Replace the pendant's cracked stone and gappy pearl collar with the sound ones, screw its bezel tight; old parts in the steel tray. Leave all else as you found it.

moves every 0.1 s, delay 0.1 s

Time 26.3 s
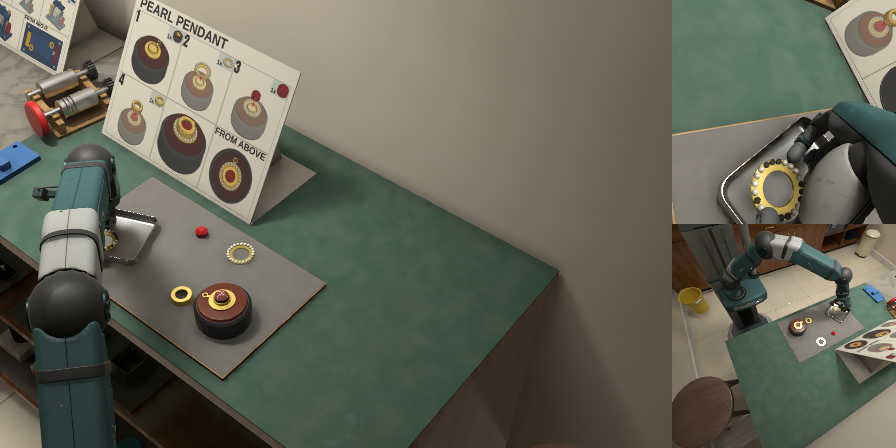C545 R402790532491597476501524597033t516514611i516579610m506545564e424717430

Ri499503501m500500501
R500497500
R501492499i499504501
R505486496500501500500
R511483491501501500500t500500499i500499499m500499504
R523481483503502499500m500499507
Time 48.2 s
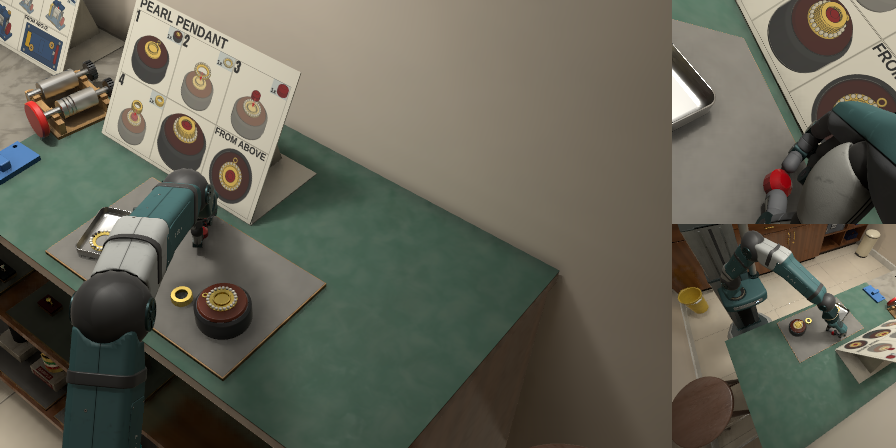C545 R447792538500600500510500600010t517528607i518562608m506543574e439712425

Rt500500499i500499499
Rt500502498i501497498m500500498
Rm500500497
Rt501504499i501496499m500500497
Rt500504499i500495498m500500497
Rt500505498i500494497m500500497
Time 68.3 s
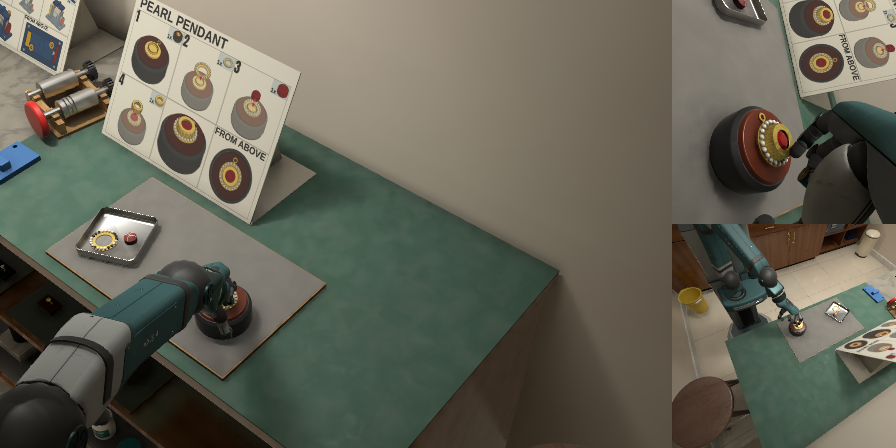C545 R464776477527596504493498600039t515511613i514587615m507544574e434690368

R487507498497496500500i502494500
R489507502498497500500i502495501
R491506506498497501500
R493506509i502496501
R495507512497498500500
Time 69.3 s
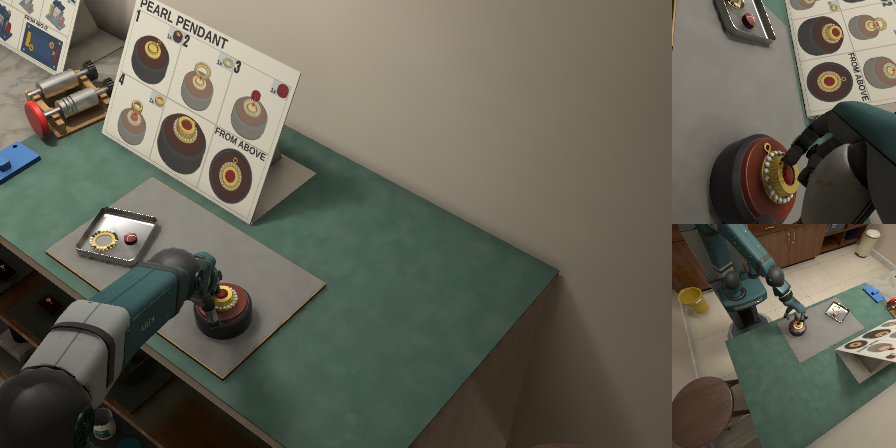C545 R460777484527596505488498599035t515511613i518577613m507544574e435691374

R516506501498503500500i499509503
R517506496498504500500i499508503
R517507492498504500500i499507503
R516507491i496506503
R511508494498502500500i498503503
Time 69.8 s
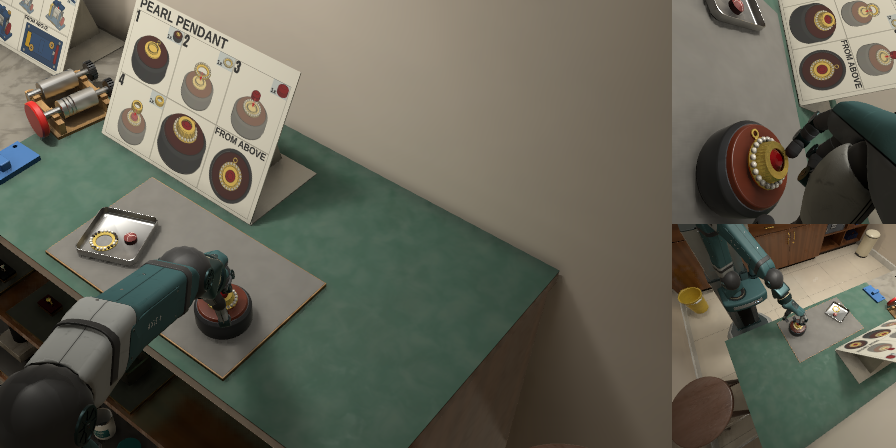C545 R464776483527596504492498600039t515511613i518587614m507544574e435691374

hold
Ri497499502
Ri497498502
R507506498t501495507i495508510
R504502499497500501500t501483511i496519508
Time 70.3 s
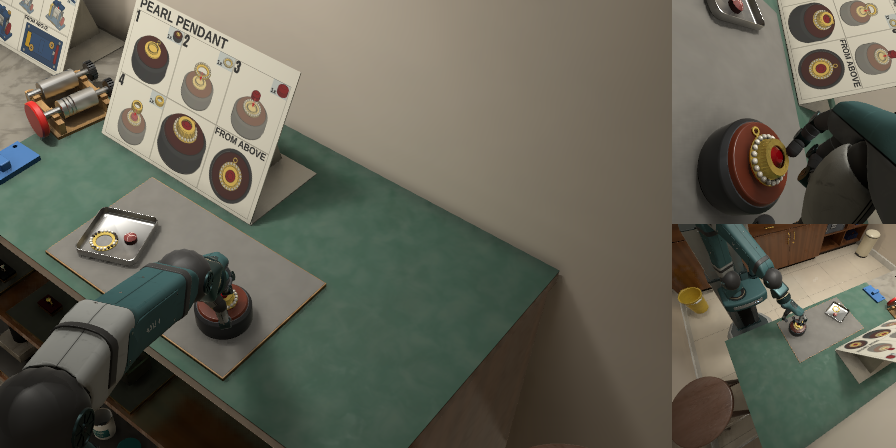C545 R464776483528596505492497600040t515510615i516586618m507544574e435691373

R503499500t498480508i497515506
R505496503497500500500t499484502i499513501
R506488501497501501500t500493499i500513499
R505477495498503502500t501497499i500513498
R500470485499507505500i501507499
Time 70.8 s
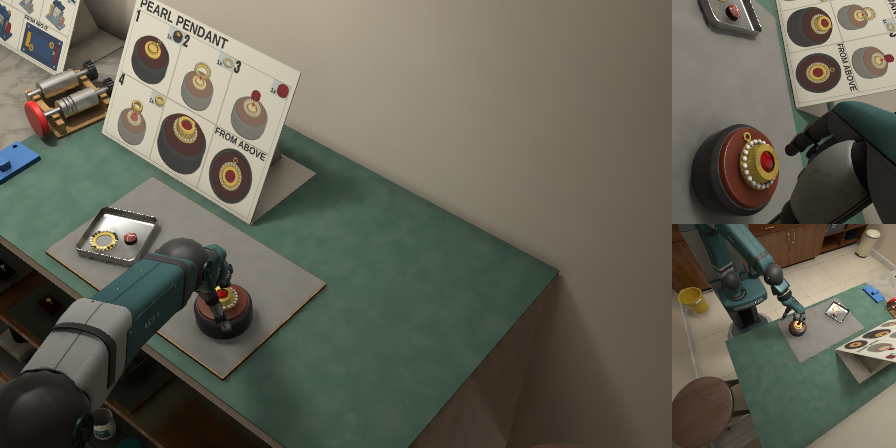C545 R464769482526596502492500600068t515489623i514599625m507544574e434691371

R496468475500511508500i501506499
R495470469500514510500i501504499
R495472465500515510500
R495478469500514510500
R497487480500509506500
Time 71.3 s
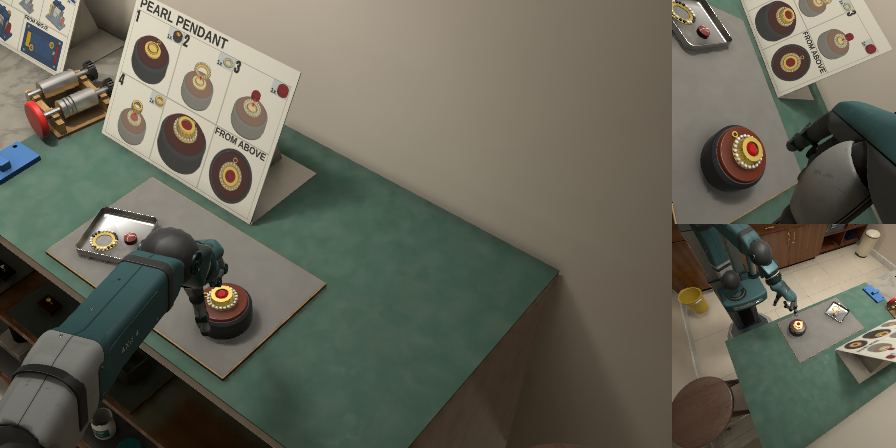C545 R460755467511599499515499599070t515488623i515602625m507544574e430692354

hold
R501500499499501501500
hold
R500500500500500500500
hold
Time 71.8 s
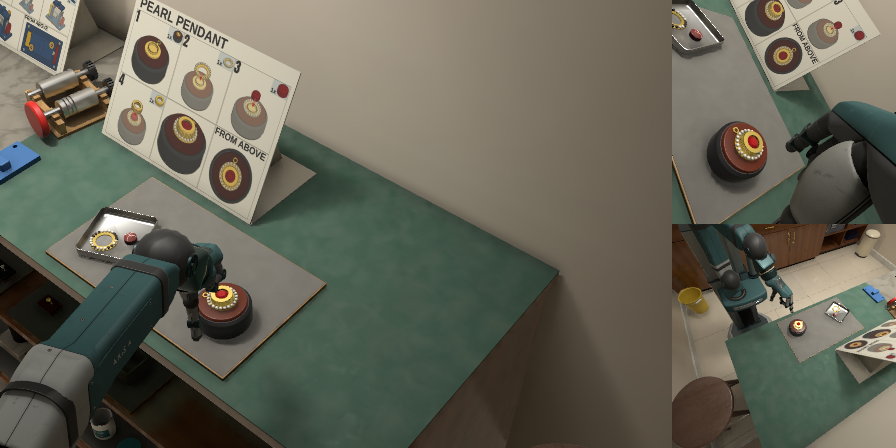C545 R460754465508600498518500598070t515488623i515602625m507544574e429692352

hold
hold
hold
hold
hold
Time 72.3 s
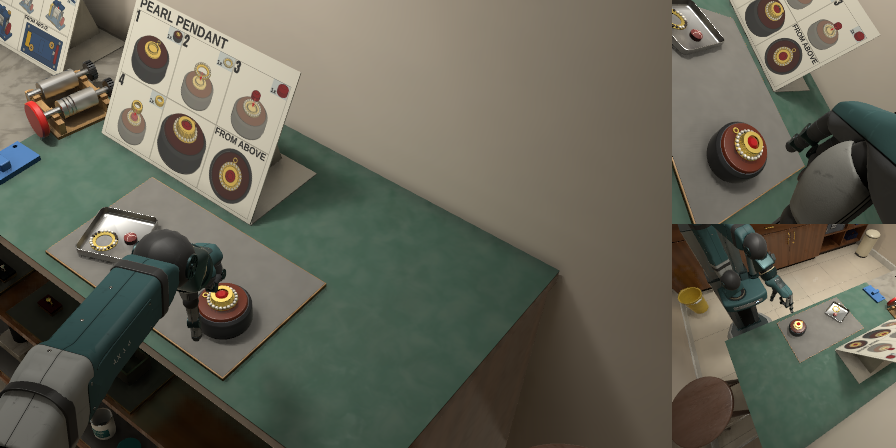C545 R460754465508600498518500598070t515488623i515602625m507544574e429692352

hold
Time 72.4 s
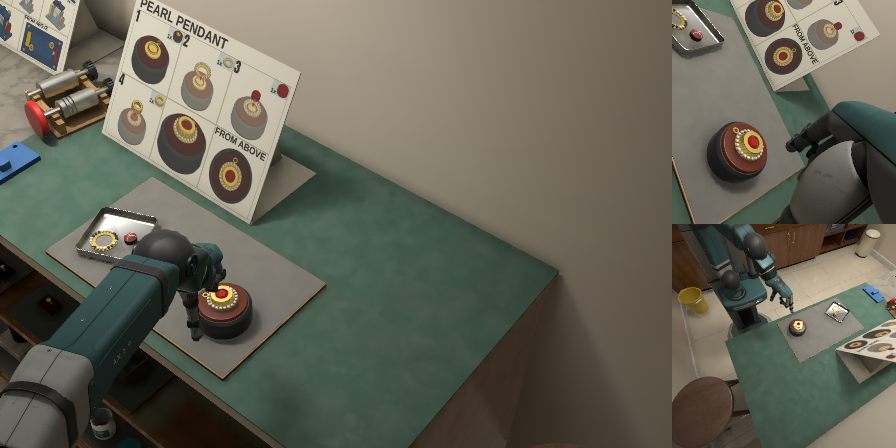C545 R460754465508600498518500598070t515488623i515602625m507544574e429692352

hold
hold
hold
hold
hold
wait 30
done
